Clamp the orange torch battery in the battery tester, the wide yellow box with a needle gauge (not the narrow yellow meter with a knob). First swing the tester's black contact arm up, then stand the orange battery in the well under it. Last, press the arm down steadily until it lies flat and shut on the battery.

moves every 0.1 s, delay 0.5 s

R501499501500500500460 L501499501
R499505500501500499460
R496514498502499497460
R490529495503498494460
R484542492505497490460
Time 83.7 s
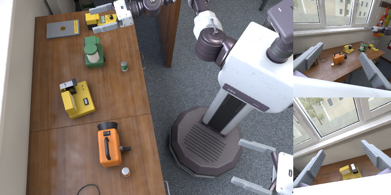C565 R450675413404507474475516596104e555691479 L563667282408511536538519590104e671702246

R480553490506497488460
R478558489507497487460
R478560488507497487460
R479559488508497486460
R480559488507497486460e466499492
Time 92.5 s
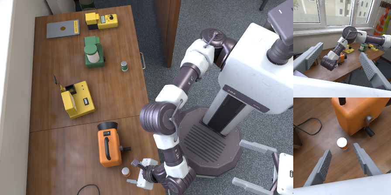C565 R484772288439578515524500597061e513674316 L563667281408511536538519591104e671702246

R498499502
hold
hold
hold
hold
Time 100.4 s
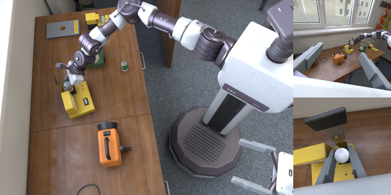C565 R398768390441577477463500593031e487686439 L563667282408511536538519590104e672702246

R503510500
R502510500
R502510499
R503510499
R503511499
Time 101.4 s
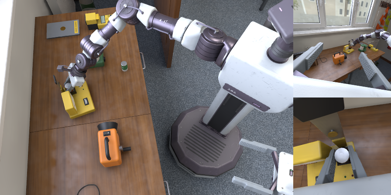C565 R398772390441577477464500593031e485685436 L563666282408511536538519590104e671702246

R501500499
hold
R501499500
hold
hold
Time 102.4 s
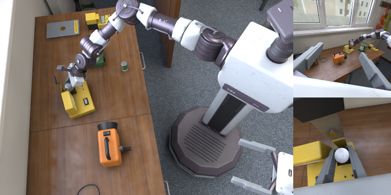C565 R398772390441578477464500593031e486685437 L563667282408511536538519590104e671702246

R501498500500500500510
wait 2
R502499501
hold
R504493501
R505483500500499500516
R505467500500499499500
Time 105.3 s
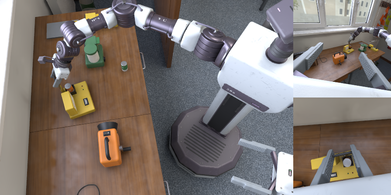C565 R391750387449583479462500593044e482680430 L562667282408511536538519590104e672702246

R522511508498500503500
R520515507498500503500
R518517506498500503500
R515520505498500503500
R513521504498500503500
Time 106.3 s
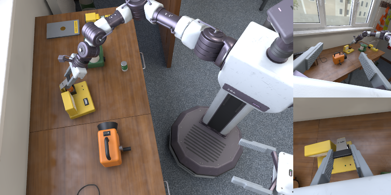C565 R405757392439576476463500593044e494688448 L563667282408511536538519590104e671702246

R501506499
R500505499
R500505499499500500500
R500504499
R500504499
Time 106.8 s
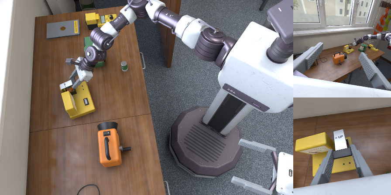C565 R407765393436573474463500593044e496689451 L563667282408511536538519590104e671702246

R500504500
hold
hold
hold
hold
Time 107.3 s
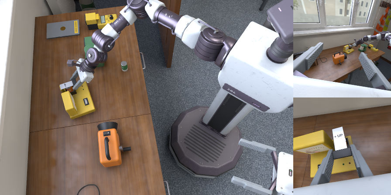C565 R407767393435572474463500593044e496689450 L563666282408511536538519590104e671702246

R500500500500500500500
hold
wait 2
R501499500
hold
hold
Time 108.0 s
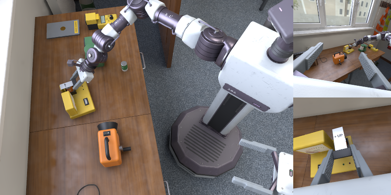C565 R407767393435572474463500593043e496689450 L563667282408511536538519591104e671702246

hold
R502498500
hold
hold
hold
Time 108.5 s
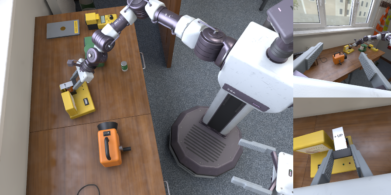C565 R407767393435572474463500593043e496689450 L562667282408511536538519590104e671702246

R501498500500500500514
hold
hold
hold
R502499501
R506496502
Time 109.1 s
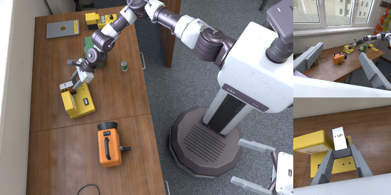C565 R407767393435572474463500593043e496689451 L562667282408511536538519590104e672702246

R512490504500500499522
R521477507
R527463510
R529455512
R526453511e523501519
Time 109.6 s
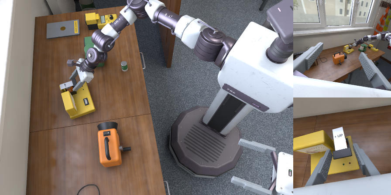C565 R407767393435572474463500593057e496689451 L562667282408511536538519590104e671702246

R520460508e515502511
R513471505
R507484502
hold
hold
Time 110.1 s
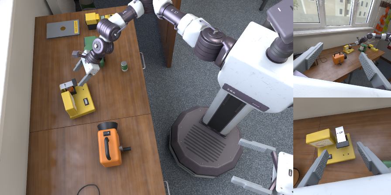C565 R418753397436572474463500593080e505690459 L563667282408511536538519590104e672702246

hold
hold
hold
hold
R501499501
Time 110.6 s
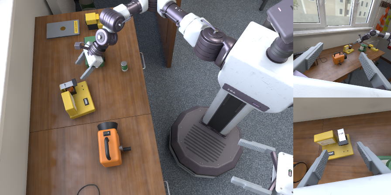C565 R422744399436572474463500593079e510690462 L562667282408511536538519590104e671702246

hold
hold
hold
hold
hold
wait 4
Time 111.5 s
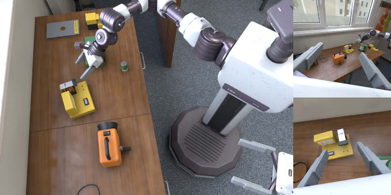C565 R422744399436572474463500593079e510690462 L562667282408511536538519590104e671702246

hold
hold
hold
hold
hold
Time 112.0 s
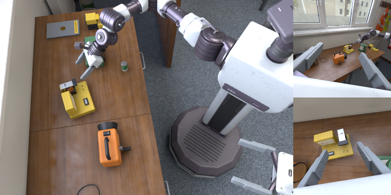C565 R422744399436572474463500593079e510690462 L562667282408511536538519590104e671702246

done
